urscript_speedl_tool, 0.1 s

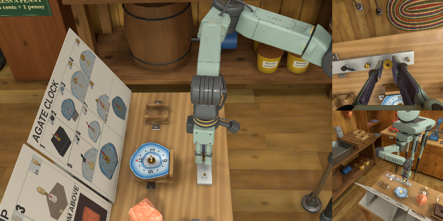R 62 858 626, 0 100 0, -19 0 -98, 22. Camera 899, -4 73 68, 100 5 0

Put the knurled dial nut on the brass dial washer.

speedl(in_tool([-0.038, 0.008, -0.108, 0.00, 0.00, -0.42]), a=5)
rq_move(216)
